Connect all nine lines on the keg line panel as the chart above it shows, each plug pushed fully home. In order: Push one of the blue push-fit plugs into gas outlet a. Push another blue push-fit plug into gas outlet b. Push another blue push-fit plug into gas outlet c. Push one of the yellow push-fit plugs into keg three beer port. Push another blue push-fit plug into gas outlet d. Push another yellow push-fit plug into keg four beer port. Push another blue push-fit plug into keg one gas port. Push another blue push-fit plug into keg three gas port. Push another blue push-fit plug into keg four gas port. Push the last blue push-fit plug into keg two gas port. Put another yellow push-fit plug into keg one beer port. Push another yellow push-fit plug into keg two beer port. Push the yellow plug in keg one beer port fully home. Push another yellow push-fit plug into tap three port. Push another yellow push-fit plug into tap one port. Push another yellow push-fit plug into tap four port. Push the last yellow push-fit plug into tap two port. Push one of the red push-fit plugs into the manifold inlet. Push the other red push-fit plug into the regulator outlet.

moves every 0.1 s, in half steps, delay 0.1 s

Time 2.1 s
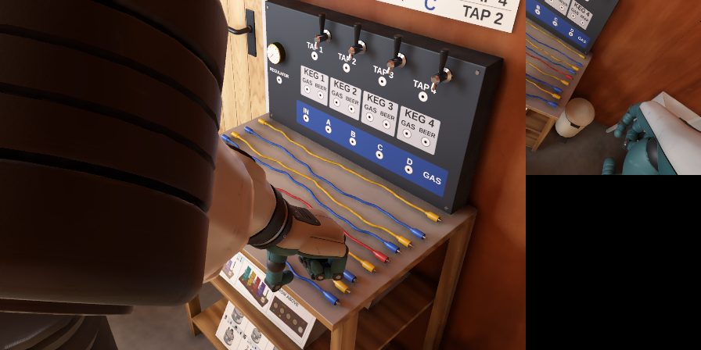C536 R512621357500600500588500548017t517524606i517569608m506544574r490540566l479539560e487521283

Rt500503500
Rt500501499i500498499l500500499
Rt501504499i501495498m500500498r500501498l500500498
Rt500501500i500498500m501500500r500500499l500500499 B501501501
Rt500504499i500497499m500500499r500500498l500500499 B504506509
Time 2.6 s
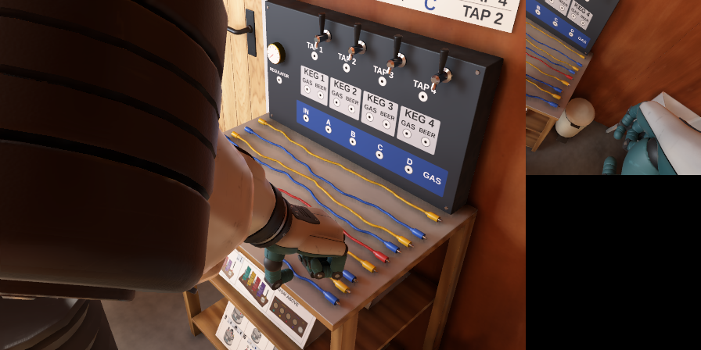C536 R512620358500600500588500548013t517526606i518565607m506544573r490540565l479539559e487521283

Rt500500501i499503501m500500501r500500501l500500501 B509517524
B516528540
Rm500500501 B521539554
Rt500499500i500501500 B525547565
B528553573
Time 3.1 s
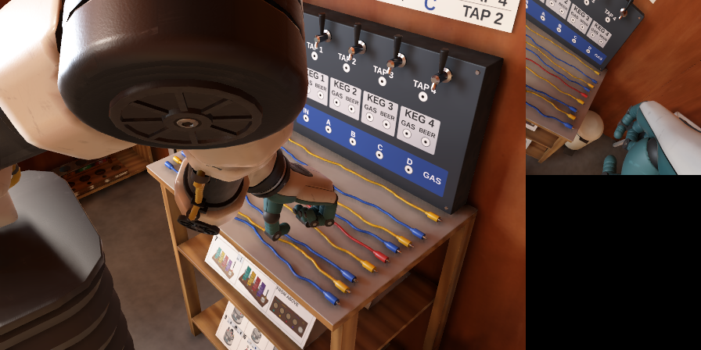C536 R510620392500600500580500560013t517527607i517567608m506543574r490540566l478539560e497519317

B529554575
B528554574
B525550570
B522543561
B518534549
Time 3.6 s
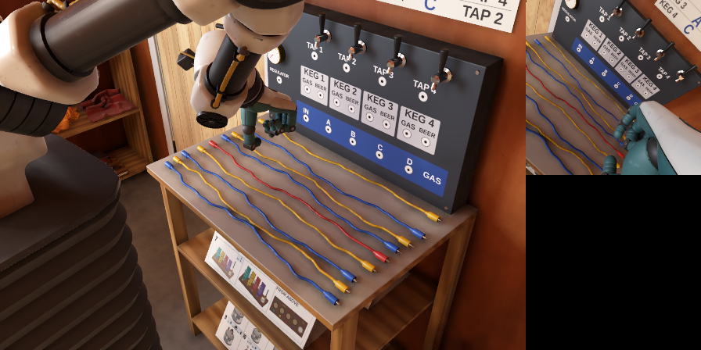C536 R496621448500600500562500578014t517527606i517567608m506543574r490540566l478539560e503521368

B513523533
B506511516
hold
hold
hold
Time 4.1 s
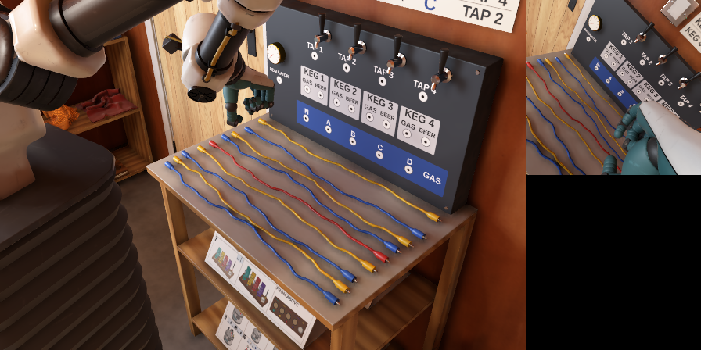C536 R491620460500600500558500582014t517527606i517567608m506543574r490540566l478539560e503522381

hold
hold
hold
hold
hold
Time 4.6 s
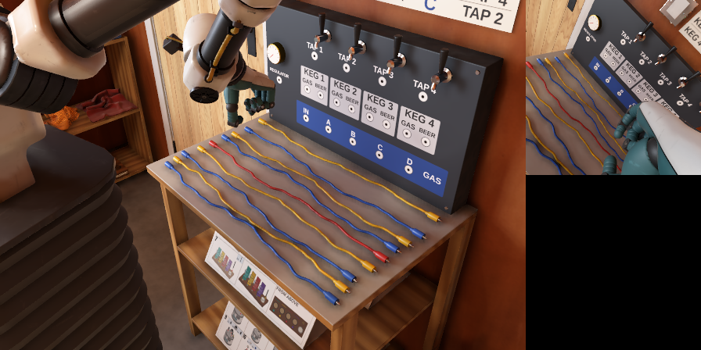C536 R491620460500600500557500582014t517527606i517567608m506543574r490540566l478539560e502520382

hold
hold
hold
R497504503
R497516503e503524495
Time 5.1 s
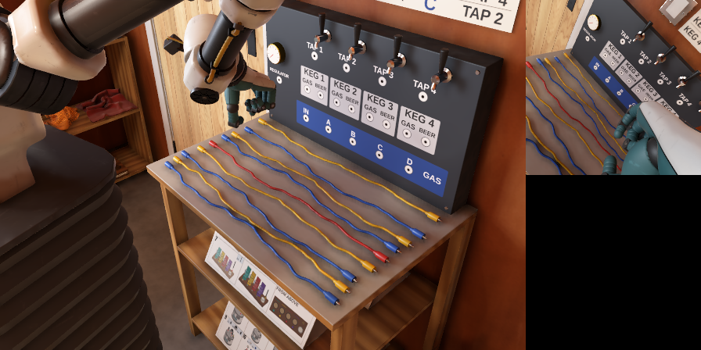C536 R491620460500600500558500582014t517527606i517567608m506543574r490540566l478539560e502521382

R499532502e504540493
R499548502e505556496
R499558502498500501500e508558506
R499558502e506556507
R499552504498500501500e507554502
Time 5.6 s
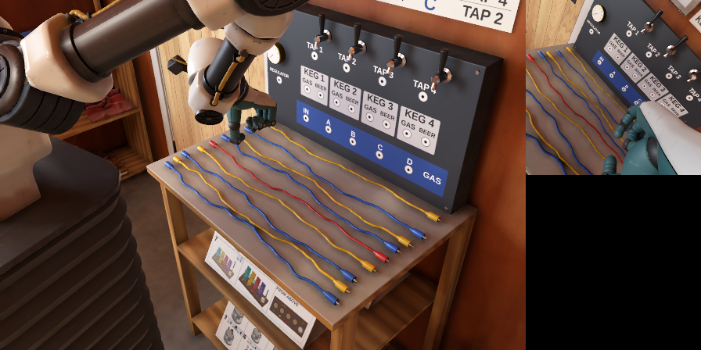C536 R491632460499600499558501582014t517527606i517567608m506543574r490540566l478539560e503529384

R497548503499500502500e506554498
R497552503e507554502
R498548501498500501500e506552500
R498550501496500501500e507552502
R496552501e507554502
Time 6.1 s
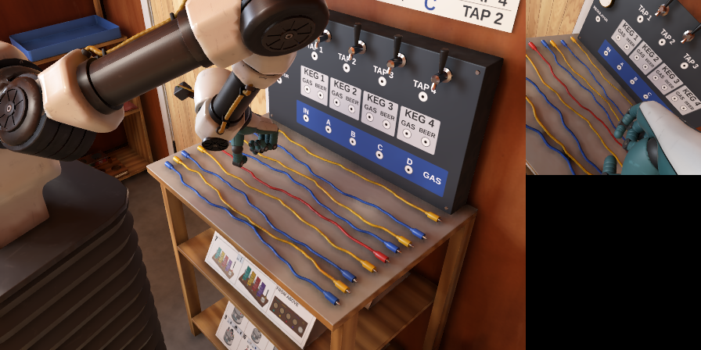C536 R492646460498600497558504582014t517527606i517567608m506543574r490540566l478539560e505543386

R497556503497500503500e507556504
R499558502e510558505
R498554501496500501500e509554503
R498546501496500501500e508552498
R496532501e505546490
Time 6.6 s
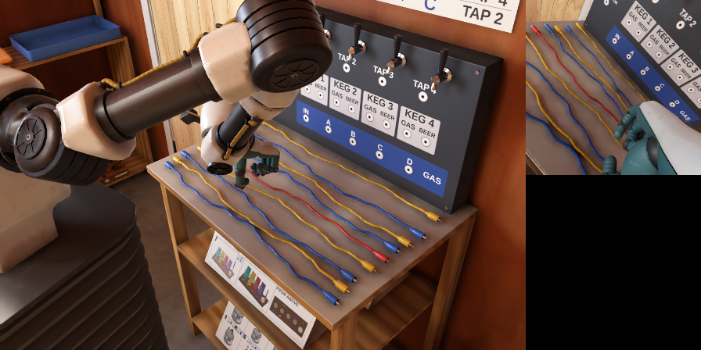C536 R491660460496600494557507582014t517527606i517567608m506543574r490540566l478539560e507556389

R496514501e505528488
Re506510492
hold
hold
hold
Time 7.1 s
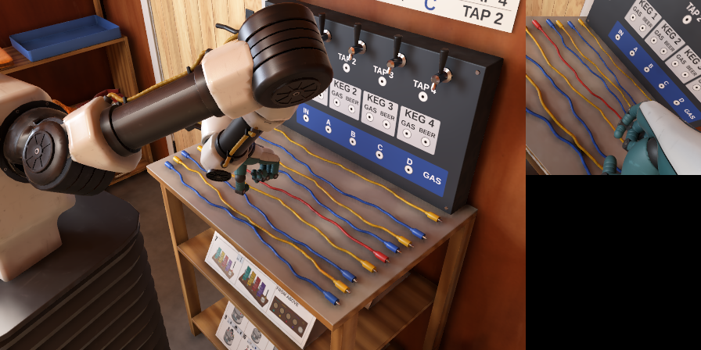C536 R491662460496600494557507582014t517527606i517567608m506543574r490540566l478539560e507559388

hold
hold
R500498500
R506494500501498498500
R513490500503496495500
R519486501504496493500
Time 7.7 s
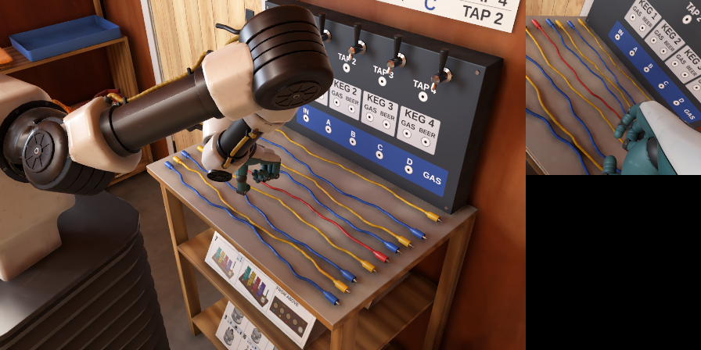C536 R493662460497600495556506582014t517527606i517567608m506543574r490540566l478539560e507560386

R523486499503496491500
R529482498502494487500
R532480497504492484500
R538478495503492482500
R541478492503492482500
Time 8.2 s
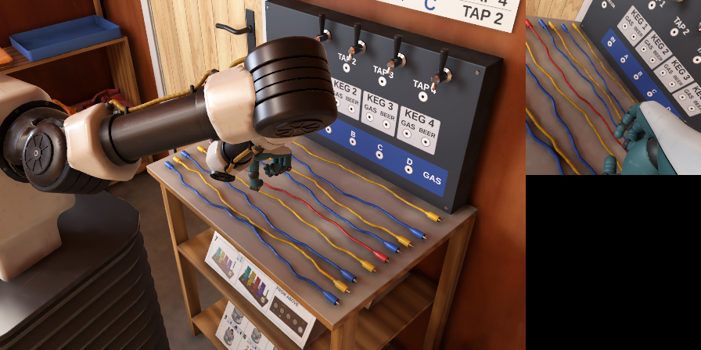C536 R500658460507600498553499585014t517527606i517567608m506543574r490540566l478539560e508564378

R545478491502492480500
R544478487502492480500
R545480484502492479500
R545482482499494477500
R544484480497494478500
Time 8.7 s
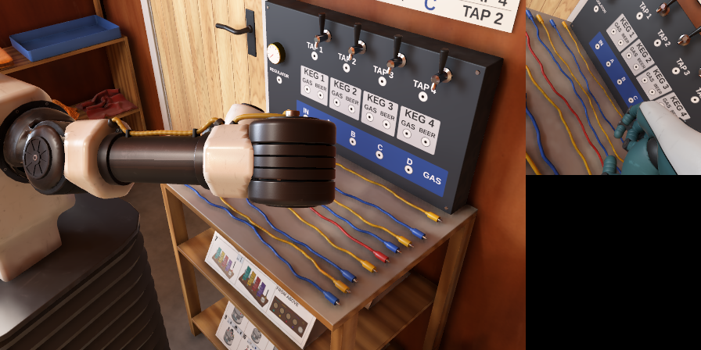C536 R512653457523597501546489588014t517527606i517567608m506543574r490540566l478539560e507578362

R542486479496492478500
R539490478494492479500
R535496479492492480500
R532500480492492481500
R526504482491492484500
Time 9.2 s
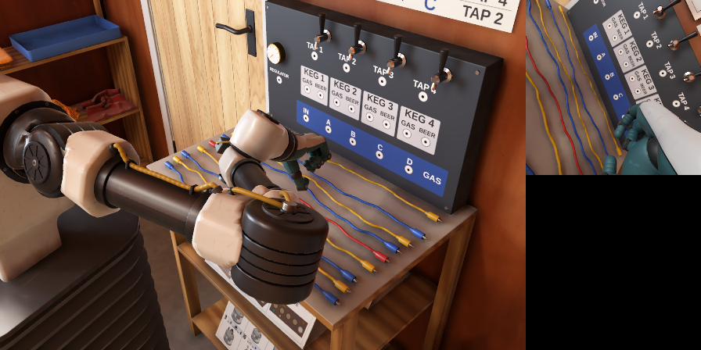C536 R524651451541591498537486592014t517527606i517567608m506543574r490540566l478539560e502605349

R521508485489490484500
R516510489487490485500e463598496
R512512492488488489500e460608506
R505516496491488490500e458606513
R502514499489488491500e462586518
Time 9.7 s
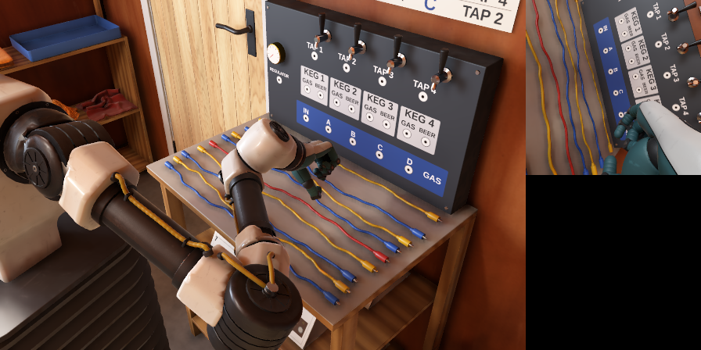C536 R529654447549587495528490595014t517527606i517567608m506543574r490540566l478539560e495625348

R499516502489488493500e463580524
R496514507490488495500e467572529
R495514510492488494500e469560528
R491514511493488496500e473552527
R491510511494488495500
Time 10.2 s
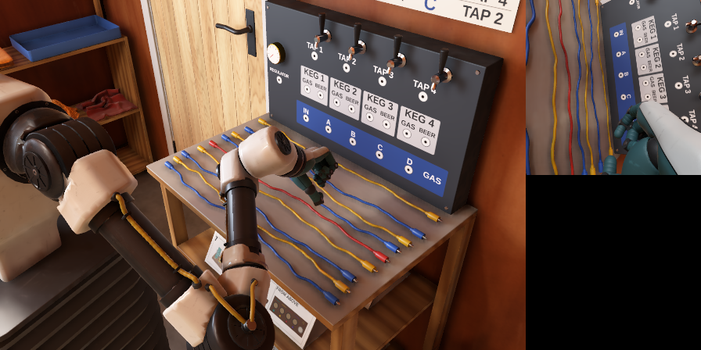C536 R528659448555583494516497599014t517527606i517567608m506543574r490540566l478539560e484647355

R491508511495490497500
R491506511495492497500
R493504511498494499500
R494502508498494499500
hold
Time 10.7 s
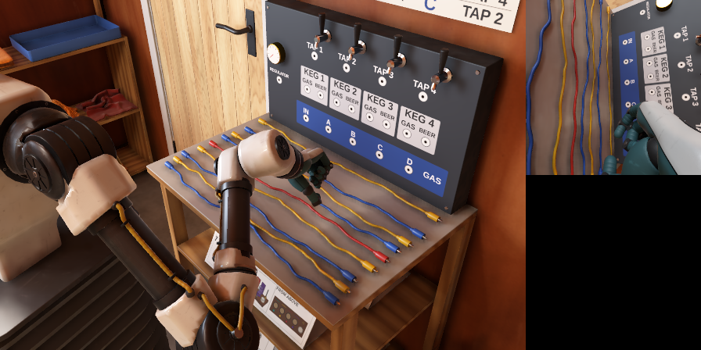C536 R527660450557582495509500600014t517527606i517567608m506543574r490540566l478539560e480654360

hold
hold
B503498499
R497498503 B511492497
B519486496
B521485495
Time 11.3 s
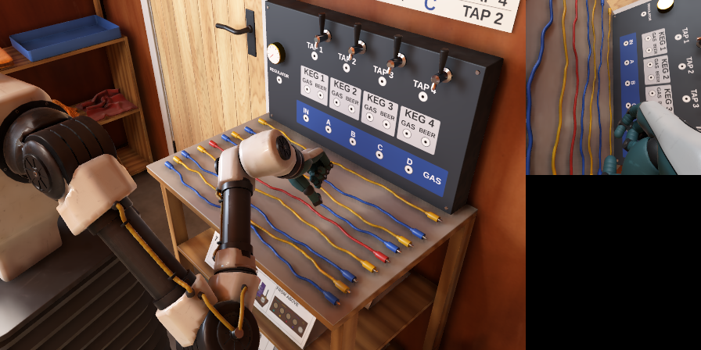C536 R528660450557582495509500600014t517527606i517567608m506543574r490540566l478539560e481654361

B514490497
hold
hold
hold
hold
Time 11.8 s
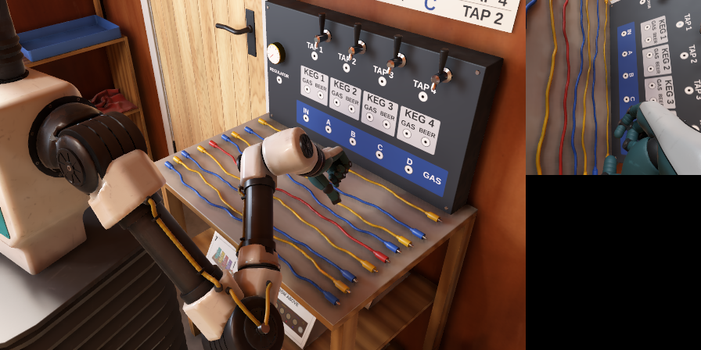C536 R536661452557582494510500600014t517527606i517567608m506543574r490540566l478539560e488655363

hold
hold
hold
hold
hold
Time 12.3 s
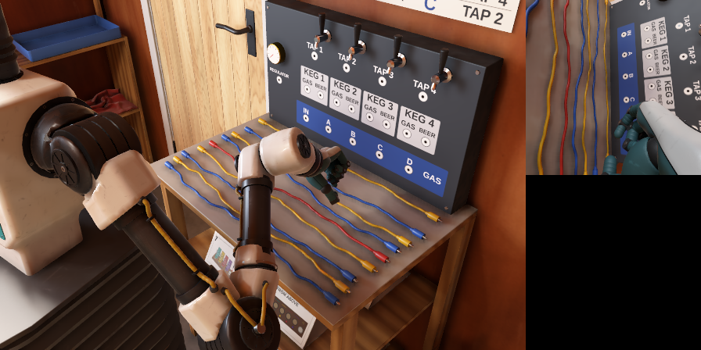C536 R536661452557582494510500600014t517527606i517567608m506543574r490540566l478539560e487655363

R498504492500508500500
R501512481500518500500
R502524466501530502500
R503530455501540502500
R503536449501546502500
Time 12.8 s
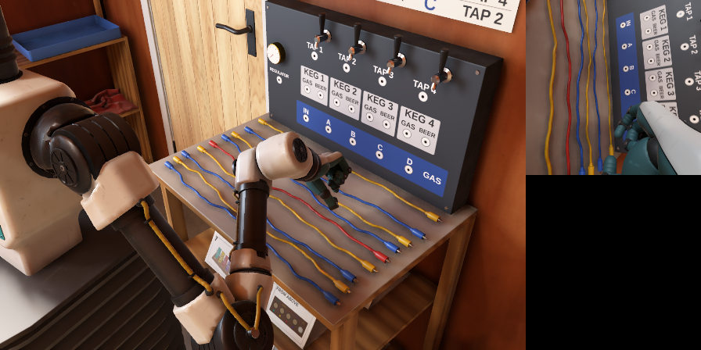C536 R537664447555583487523500597014t517527606i517567608m506543574r490540566l478539560e482658362

R503538447501548502500
R503536447501548502500
R505536446501548502500
R505536446501548502500
R503534449501544502500
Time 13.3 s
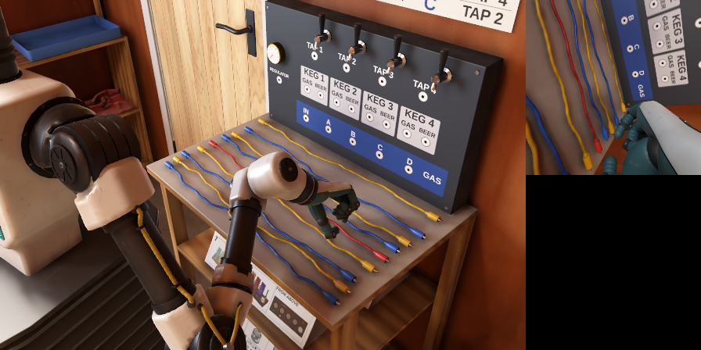C536 R538674433543584468560500580014t517527606i517567608m506543574r490540566l478539560e473664362

R502526460501536502500
R501518470500526500500
R500510485500516500500
hold
hold
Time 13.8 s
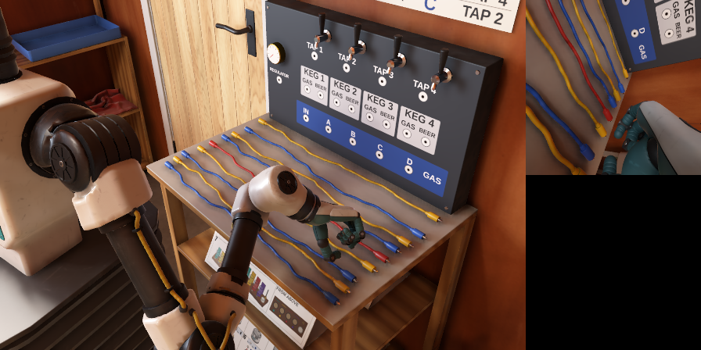C536 R538680424534585459577500564014t517527606i517567608m506543574r490540566l478539560e470664362

R498496501
hold
hold
R496500499504500493500
R494504495507500483500
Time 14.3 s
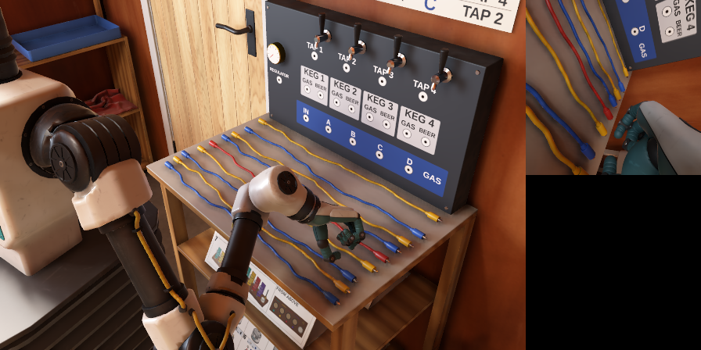C536 R538680424534585459577500563014t517527606i517567608m506543574r490540566l478539560e470665362

R491508492512500478500
R491510490515500475500
R491512490517500472500
R491512490515500473500
R491510490515500473500
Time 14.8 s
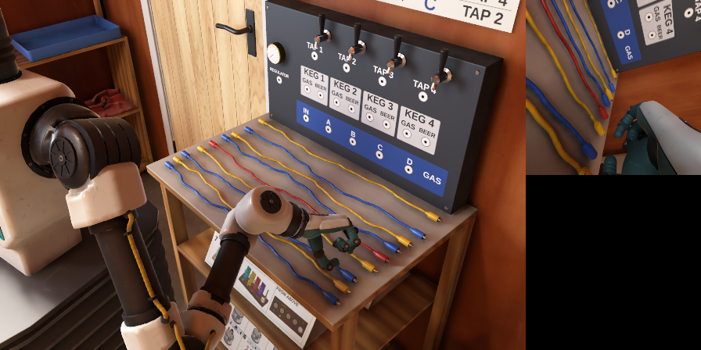C536 R537682422550581469575477562014t517527606i517567608m506543574r490540566l478539560e458663352

R491512492515500475500
R493518496511500482500
R495524497
R490522495501500498500
R484516490
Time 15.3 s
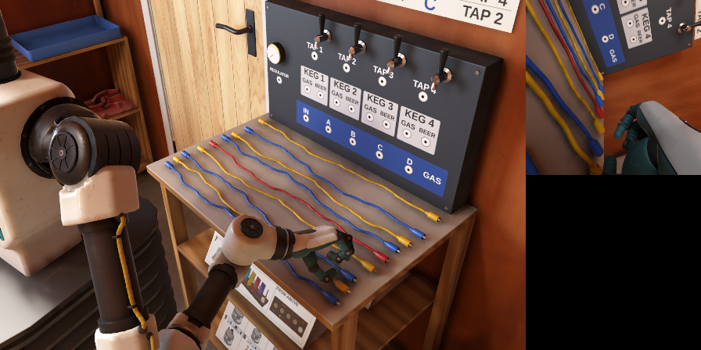C536 R536687421562575475571461559014t517527606i517567608m506543574r490540566l478539560e451662348

R484500488
R489486493
R505476509
R521476527502500499500
R534480544504498499500
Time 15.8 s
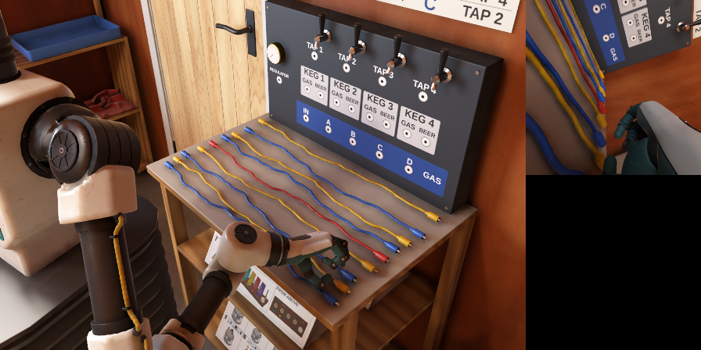C536 R534686419562575476571461559014t517527606i517567608m506543574r490540566l478539560e451660345

R535492548
R526506538502500499500
R513518521
R496520501
R484514488
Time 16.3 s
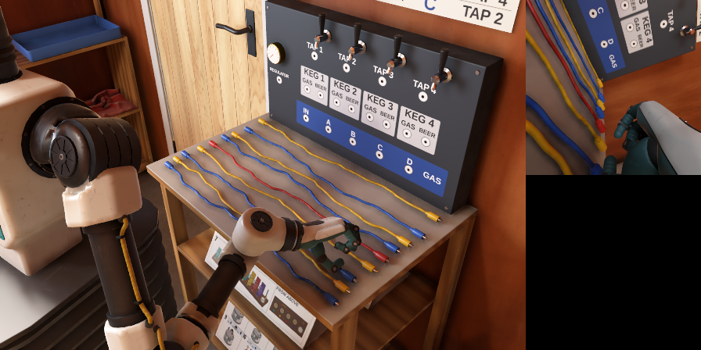C536 R541687428562575477570459558014t517527606i517567608m506543574r490540566l478539560e452667357

R481508487494500502500
R486506489487502504500
R490506495481504506500
R493506498479504506500
R493506498479504506500
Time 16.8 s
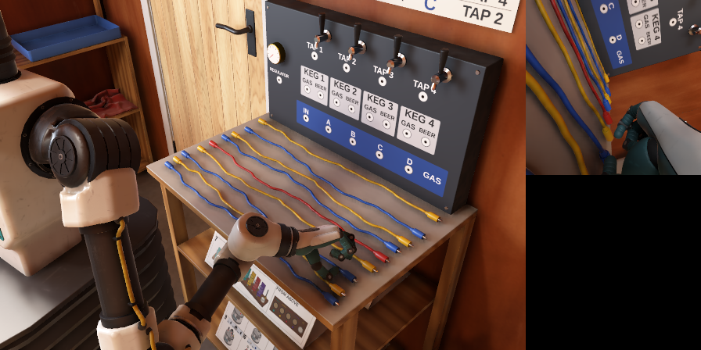C536 R538689425560574471572465560014t517527606i517567608m506543574r490540566l478539560e449668357

R495506497479504506500
R499504496479504506500
R503506495479504506500
R507506496478502504500
R507506496478502504500t501499500
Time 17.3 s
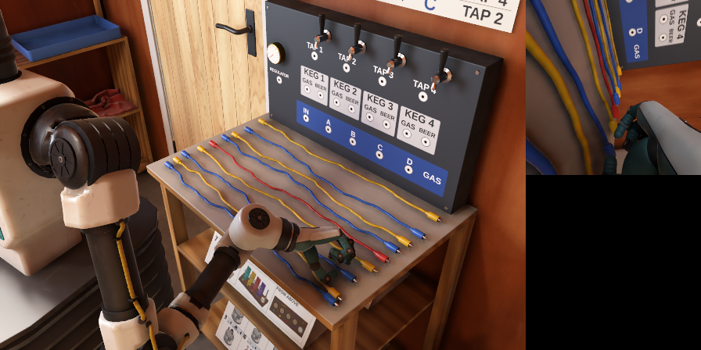C536 R537691423555571456575480563014t517527606i517567608m506543574r490540566l478539560e448672365

R508506498478502504500
R507506496479502506500
R509506495479500506500
R509506495481500506500
R505504496486500502500
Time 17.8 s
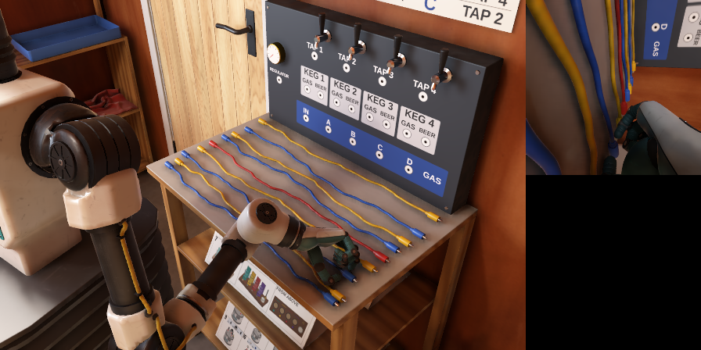C536 R539692422551564443577495564015t517526606i517567608m506543574r490540566l478539560e449674371

Rt501501500
hold
hold
hold
hold
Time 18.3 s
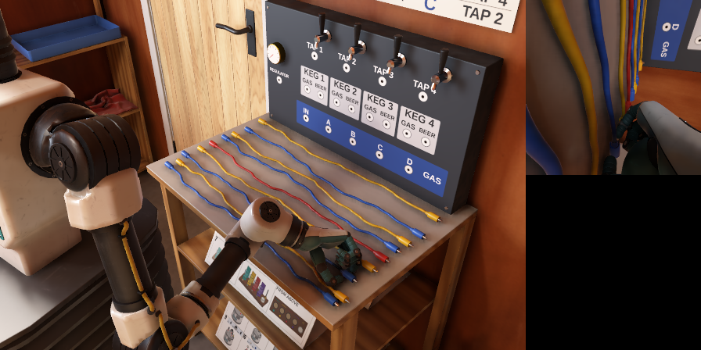C536 R540693421551561439577500564014t517526606i517567608m506543574r490540566l478539560e450674373

Rt501500501
R498496501
R498480501
R498460501502500501500
R499444502511500507500
